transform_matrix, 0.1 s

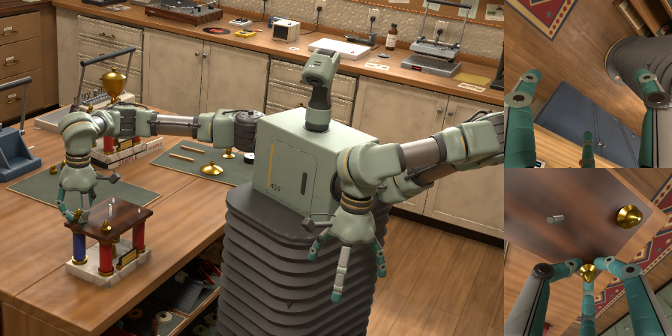R 514 -335 166, 0 0 -100, 94 34 0, 21, tips 0 -17 146, 16 10 146, -16 10 147. L 327 364 302, 0 0 -100, 0 -100 0, 142, tips 0 82 147, 71 -41 147, -71 -41 147. Base. Camera 1268 1001 1019, -65 -64 -41, -73 68 9
right matrix: -0.344 0.939 0.002 0.514 0.939 0.344 0.001 -0.335 0.000 0.003 -1.000 0.166; gripper: 0.021; thumb: 0.000 -0.017 0.146; index: 0.016 0.010 0.146; middle: -0.016 0.010 0.147
left matrix: 1.000 0.001 -0.002 0.327 0.001 -1.000 -0.001 0.364 -0.002 0.001 -1.000 0.302; gripper: 0.142; thumb: 0.000 0.082 0.147; index: 0.071 -0.041 0.147; middle: -0.071 -0.041 0.147
base: 0.000 0.000 0.000

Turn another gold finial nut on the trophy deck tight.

right matrix: -0.559 0.829 0.001 0.514 0.829 0.559 0.002 -0.336 0.001 0.002 -1.000 0.169; gripper: 0.023; thumb: 0.000 -0.019 0.146; index: 0.017 0.010 0.146; middle: -0.018 0.010 0.147
left matrix: 1.000 0.000 -0.003 0.327 0.000 -1.000 -0.001 0.364 -0.003 0.001 -1.000 0.302
